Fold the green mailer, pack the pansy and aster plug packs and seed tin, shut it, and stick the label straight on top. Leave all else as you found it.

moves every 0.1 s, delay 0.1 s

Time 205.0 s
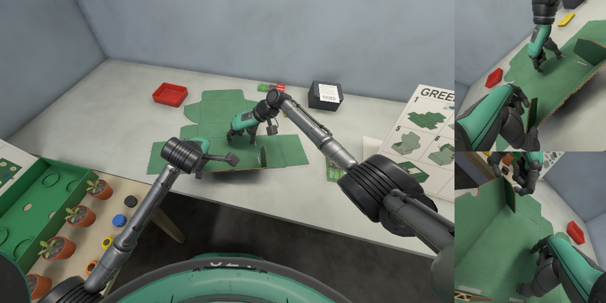C554 R508637361501600502400500510046t515505625i514588625m506544573r490540565l479539558e564575287 L479621328497600500493500400024t513483608i517432607m506456573r490460565l479461559e431601239 E501551

L506511506t503495498i500502499m500500498e494499503
L505507505t500496499i500504499
L506505504500500499500i501504499m500500498r500499498l500500499
L506505503t500496500i501505499m500500497r500500497l500499498e498500504
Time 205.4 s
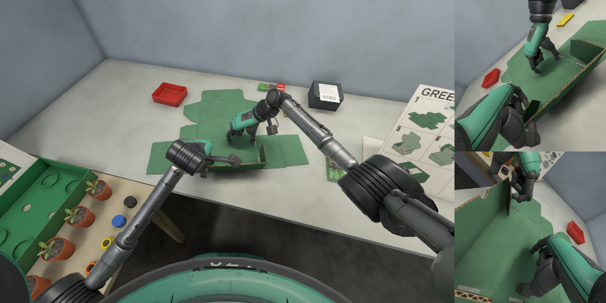C555 R508637361500600501400500510046t516505625i515588625m506544573r490540565l479539558e564575286 L481624329499600500493500400016t515477606i518436606m506456570r490459563l479461557e430600240 E501551

L505504503500500499500t502494499i501505499m500500497r500500497e495499504
Lt502493498i501505499m500500497r500500497l500499498
Lt502493498i501505499l500499498
Lt501493498i500505499m500499498r500499498l500499498
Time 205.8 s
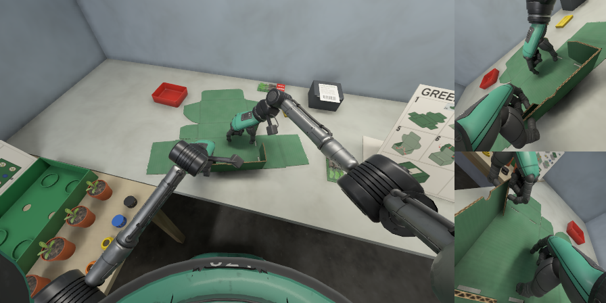C555 R508637361500600501400500510046t516505625i515588625m506544573r490540565l479539558e564575286 L482625329500600500493500400007t517471605i519441605m506456567r490459559l478459554e428600241 E501551

Lt501493499i501506499
Lt501493499i501506499m500499498r499499499l501500499
Li501506499r499499498l500500498
Lt500496499i500505499m500500498
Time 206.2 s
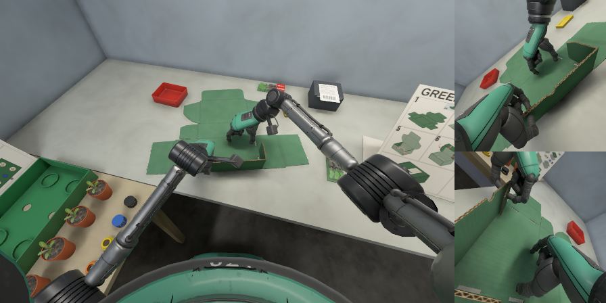C555 R508637361500600501400500510046t516505625i515588625m506544573r490540565l479539558e564575286 L482625329500600501493501400003t518467606i519443606m506455564r490458558l478459552e428600241 E501551

Lt500498499i500504499r500499498
Lt500499499
Lt500500499i501503499r500499500
Lt500501500m500500501r500500501l501500501
Lt500502500i500502499m500500503r500501502l501501502
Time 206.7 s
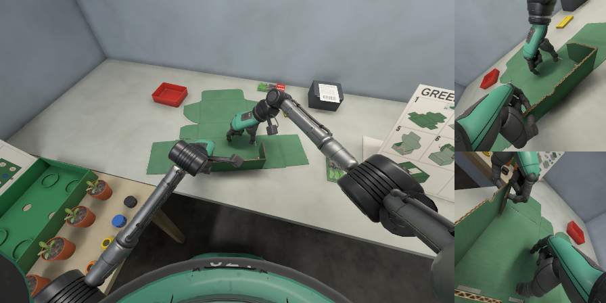C555 R508637361500600501400500510046t516505625i515588625m506544573r490540565l479539558e564575286 L482625330500600501493501400003t517467606i519443607m506455563r490457556l478459551e428600241 E501551

Lm500501504r500501503l501501503
Li500501500m500501504r500501504l501501503
Li500500501m500500502r500500502
Li500500501m500499499r500500499l500500499
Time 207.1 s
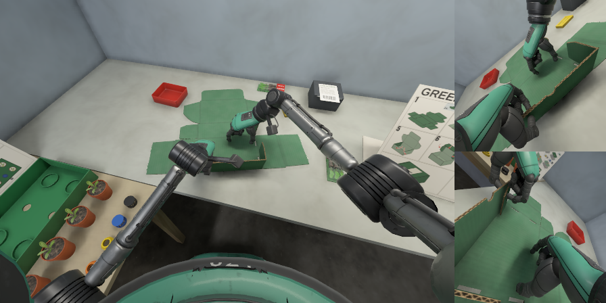C555 R508637361500600501400500510046t516505625i515588625m506544573r490540565l479539558e564575286 L482625329500600500493500400004t517469606i519443607m506456568r490458560l479460555e428600241 E501551

L500501503i500500499m500500498
Lt500501500i500499499m500500498
Lt500502500i500498499r500500499
Lt500503500i500497500
Lt499506501i499493500m500500501
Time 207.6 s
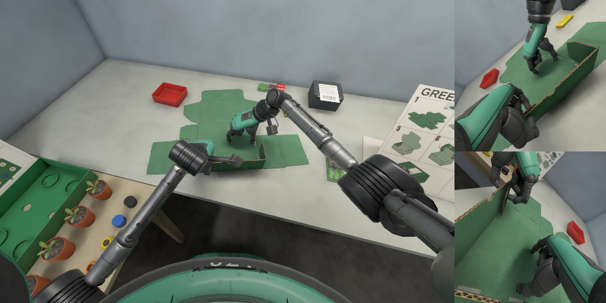C555 R508637361500600501400500510046t516505625i515588625m506544573r490540565l479539558e564575286 L482625330500600500493500400007t518471606i519442607m506456565r490458559l478460553e428600241 E501551

Lt499512500i498485500m500500505r500501503l501501502
Lt498515501i497480500m500500506r500502503l501502503
Lt498510500i498488500m500500507r500502504
Lt499502500i499496501m500500507r500501503l500500502
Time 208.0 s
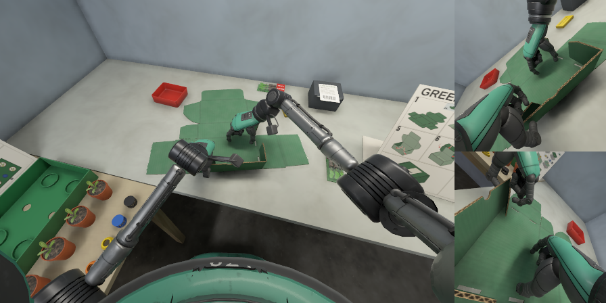C555 R508637361500600501400500510046t516505625i514588625m506544573r490540565l479539558e564575286 L482624330500600501493501400029t516484607i516424607m506456568r490460561l479461556e428600241 E501551

Lt500497499i500502501m500501506l500500502
Lm500500504r500500502
Lt501498499r500500502l500500502
Lt501498500
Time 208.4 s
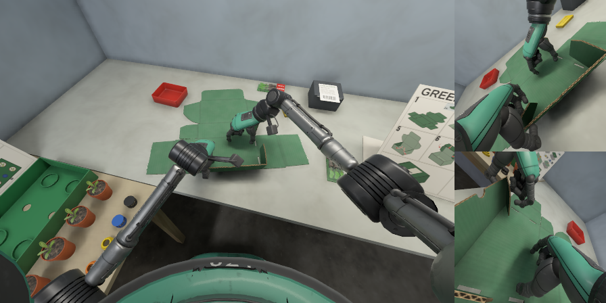C555 R508637361500600501400500510046t516505625i515588625m506544573r490540565l479539558e564575286 L482625330500600500493500400028t516483607i516424608m506457576r490461564l479462558e428600241 E501551

L501501502r500499501
L501501503t500499500m499500500r500499501
L501501504m499500499
L500500505
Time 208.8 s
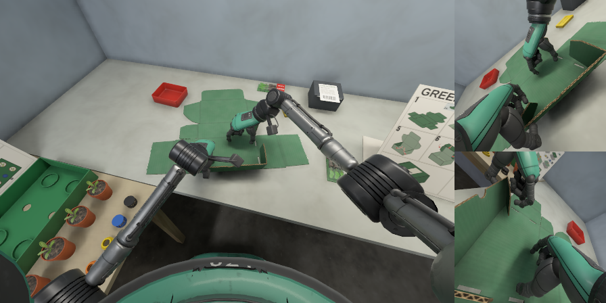C555 R508637361500600501400500510046t516505625i515588625m506544573r490540565l479539558e564575286 L482625330500600500493500400027t516482607i516424608m506456576r490460566l478461559e429600241 E501551

L500499506m500500499
L500498508m500500499
L500493509m500500498
L499487511500501500500t500500499m501500498
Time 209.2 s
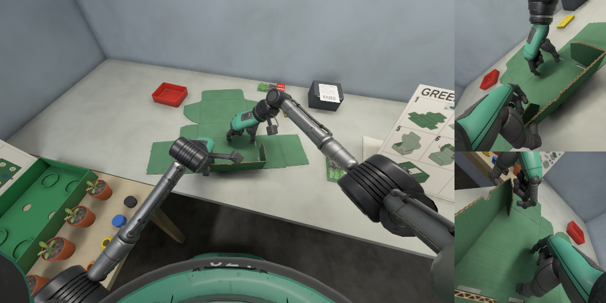C555 R508637361500600501400500510046t516505625i515588625m506544573r490540565l479539558e564575286 L482624332500600500493500400027t516482607i516424608m505456575r490460566l478461559e429600243 E501551

L493478519501505500500m501501499
L485473529501510499500
L476478540501516499500l500500501
L470489546502521499500
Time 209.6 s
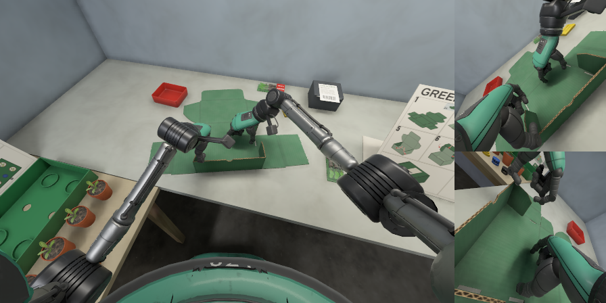C555 R508637361501600501400500510046t516505625i514588625m506544573r490540565l479539558e564575286 L476614342501600502480502402026t516482606i516424608m506457574r490460566l478461559e426597253 E501551

L466497549503523498500
L465501549503523498500
L467511547503522498500t500501501
L470523544503520498500
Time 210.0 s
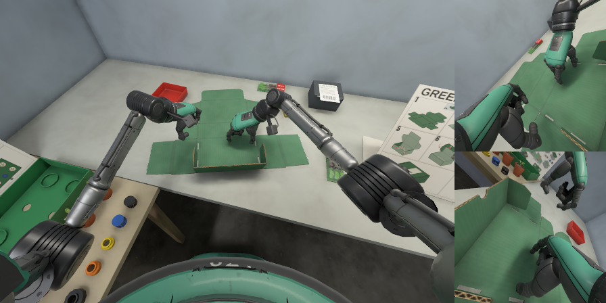C555 R508637361500600501400500510046t516505625i515588625m506544573r490540565l479539558e564575286 L463614361503600505449506414026t516482606i516424608m506457574r490460566l478461560e416590265 E501551

L472535539502518498500t500501500
L474541536502516498500
L478542530502514499500
L483540524502511500500
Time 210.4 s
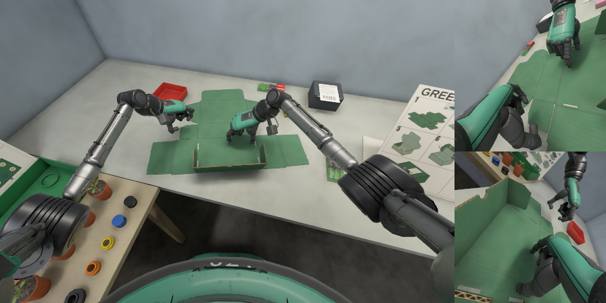C555 R508637361500600501400500510046t516505625i515588625m506544573r490540565l479539558e564575286 L453628376507600506430510429027t516483606i516424608m506457574r490460566l478461560e417583275 E501551

L490534515501507500500
L497528506
L505518502
L512508502
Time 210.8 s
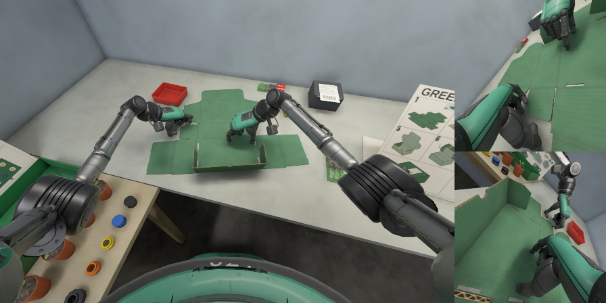C555 R508637361500600501400500510046t516505625i514588625m506544573r490540565l479539558e564575286 L451638379508599507426511434027t516483606i516424608m506457574r490460566l478461560e421581280 E501551

L511505501
hold
L503505501500500500500
L503505501t502499500
L503504501
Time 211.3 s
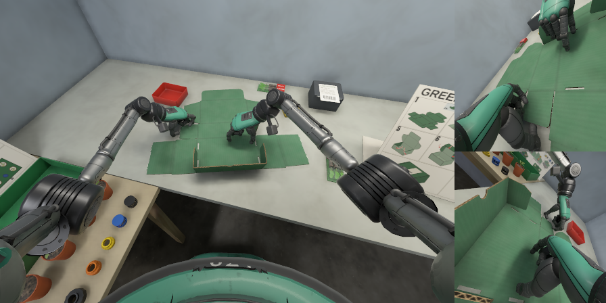C555 R508637361500600501400500510046t516504625i514588625m506544573r490540565l479539558e564575287 L454638380507599507426510434028t515483607i516424608m506457574r490460566l478461560e422581281 E501551

R502514499 L503500500
R501514499 L503496499
R501514498 L499496500t503499500
L495500500t503499499
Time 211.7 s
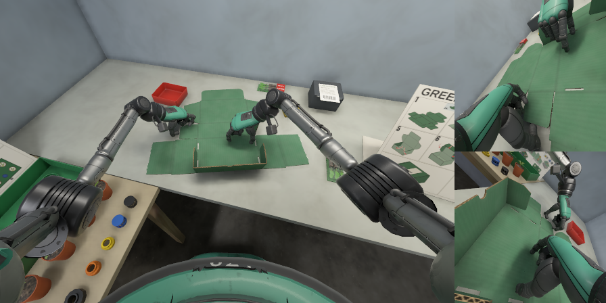C555 R507637361500600501400500510047t516503624i515586625m506544573r490540565l479539558e564575286 L453637379508599508426511434027t516483607i516424608m506457574r490460566l478461560e421582280 E501551

L495506501
L498508501498499501500t499500500
L504506502
L508502502499500501500
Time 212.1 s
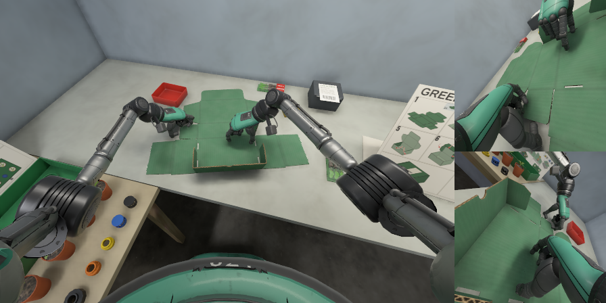C555 R507637361500600501400500510047t516503624i514586625m506544573r490540565l479539558e564575286 L452639379507600506426509433027t516482606i516424608m506457574r490460566l478461560e421581280 E501551

L508498502501500499500
L505493502502500497500
L505488502
L507484502500500500500
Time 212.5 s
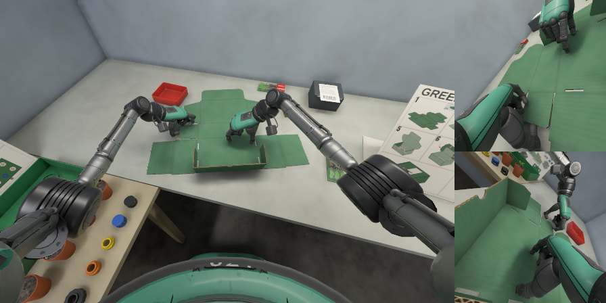C555 R507637361500600501400500510048t516502624i514585625m506544573r490540565l479539558e564575286 L454636379509599508426512433028t514484608i516424608m506457574r490460566l478461560e421582279 E501551

L511482502498500502500t502498499
L513482503497500503500t502498498
L511488503497500502500t503497498
Lt504497498
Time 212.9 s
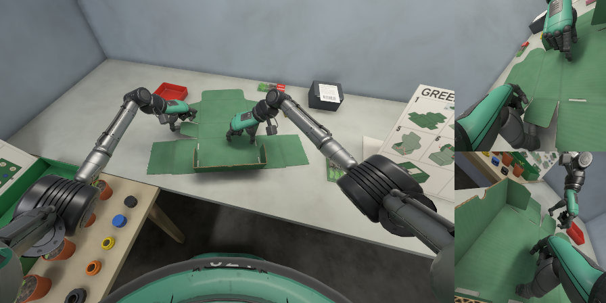C555 R507637361500600501400500510047t515502624i514585625m506544573r490540565l479539558e564575286 L456629379505600505426508433028t515483607i516424608m506457574r490460566l478461560e421581281 E501551

hold
hold
hold
L515495503499500501500t503499499
